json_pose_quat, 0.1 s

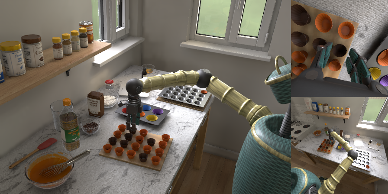R 753 113 68, 1 1 -100, 29 -96 -1, 52. Base. Camera 18 1096 913, 49 -73 -48, -82 -57 4
{"arm": {"position": [0.753, 0.113, 0.068], "rotation": [0.003, -0.990, -0.144, -0.003], "gripper": 0.052}, "base": [0.000, 0.000, 0.000]}

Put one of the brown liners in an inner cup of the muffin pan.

{"arm": {"position": [0.753, 0.111, 0.057], "rotation": [-0.001, -0.990, -0.144, -0.003]}}
